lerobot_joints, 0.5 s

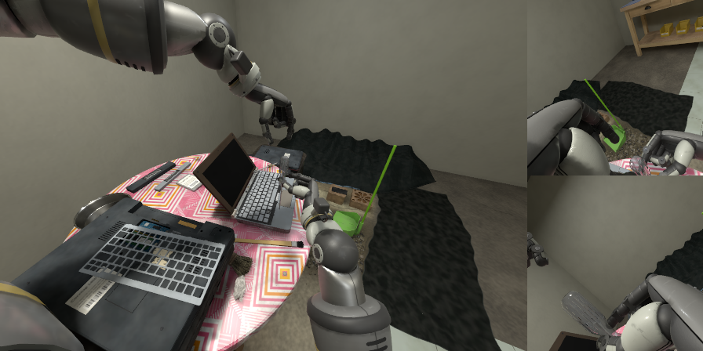R joints 52 -6 -29 114 11 -36 80, 708 126 183, 29 96 0, 96 -29 0, 4, tips 13 27 105, 14 49 106, 5 38 53, -9 36 47, -18 35 43. L joints 4 132 42 105 137 -39 0, 706 146 292, -17 -25 -95, -82 58 -1, 22, tips 13 -15 104, 13 -63 105, 5 -37 62, -8 -34 55, -18 -33 50. Torso joints 73. Camera 368 35 461, 72 32 -61, 40 -91 0
{"right_j1.pos": 52.3, "right_j2.pos": -6.5, "right_j3.pos": -28.8, "right_j4.pos": 113.6, "right_j5.pos": 11.1, "right_j6.pos": -36.0, "right_j7.pos": 80.2, "right_grip.pos": 5, "right_thumb_x.pos": 13.2, "right_thumb_y.pos": 26.9, "right_thumb_z.pos": 104.5, "right_index_x.pos": 13.8, "right_index_y.pos": 49.1, "right_index_z.pos": 105.5, "right_middle_x.pos": 5.5, "right_middle_y.pos": 37.8, "right_middle_z.pos": 52.6, "right_ring_x.pos": -8.6, "right_ring_y.pos": 36.0, "right_ring_z.pos": 46.7, "right_little_x.pos": -18.2, "right_little_y.pos": 34.9, "right_little_z.pos": 42.6, "left_j1.pos": 3.7, "left_j2.pos": 132.0, "left_j3.pos": 41.5, "left_j4.pos": 105.2, "left_j5.pos": 137.2, "left_j6.pos": -39.2, "left_j7.pos": 0.4, "left_grip.pos": 28, "left_thumb_x.pos": 12.9, "left_thumb_y.pos": -15.1, "left_thumb_z.pos": 104.2, "left_index_x.pos": 12.7, "left_index_y.pos": -63.2, "left_index_z.pos": 105.3, "left_middle_x.pos": 5.2, "left_middle_y.pos": -36.8, "left_middle_z.pos": 62.5, "left_ring_x.pos": -8.2, "left_ring_y.pos": -34.0, "left_ring_z.pos": 55.1, "left_little_x.pos": -18.2, "left_little_y.pos": -32.9, "left_little_z.pos": 50.3, "t1.pos": 72.7}

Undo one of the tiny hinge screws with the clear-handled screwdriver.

{"right_j1.pos": 52.4, "right_j2.pos": -6.5, "right_j3.pos": -28.8, "right_j4.pos": 113.6, "right_j5.pos": 11.1, "right_j6.pos": -36.1, "right_j7.pos": 80.2, "right_grip.pos": 0, "right_thumb_x.pos": 15.1, "right_thumb_y.pos": 38.9, "right_thumb_z.pos": 101.1, "right_index_x.pos": 15.5, "right_index_y.pos": 37.1, "right_index_z.pos": 101.2, "right_middle_x.pos": 5.5, "right_middle_y.pos": 37.8, "right_middle_z.pos": 52.5, "right_ring_x.pos": -8.8, "right_ring_y.pos": 36.2, "right_ring_z.pos": 46.3, "right_little_x.pos": -17.7, "right_little_y.pos": 34.4, "right_little_z.pos": 43.1, "left_j1.pos": 7.0, "left_j2.pos": 138.0, "left_j3.pos": 32.0, "left_j4.pos": 113.5, "left_j5.pos": 116.8, "left_j6.pos": -24.1, "left_j7.pos": 35.8, "left_grip.pos": 28, "left_thumb_x.pos": 13.1, "left_thumb_y.pos": -15.2, "left_thumb_z.pos": 104.2, "left_index_x.pos": 12.6, "left_index_y.pos": -63.0, "left_index_z.pos": 105.3, "left_middle_x.pos": 5.1, "left_middle_y.pos": -36.9, "left_middle_z.pos": 62.6, "left_ring_x.pos": -8.3, "left_ring_y.pos": -34.1, "left_ring_z.pos": 55.0, "left_little_x.pos": -18.0, "left_little_y.pos": -32.9, "left_little_z.pos": 50.5, "t1.pos": 72.1}
